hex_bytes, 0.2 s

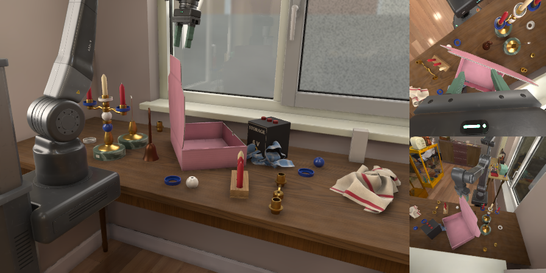R -81 67 1290, -16 98 -12, -62 0 79, 61. Base. Camera 1373, 0 31 95, 100 -2 0

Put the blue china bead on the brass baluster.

80380780080080080072280C4E6806
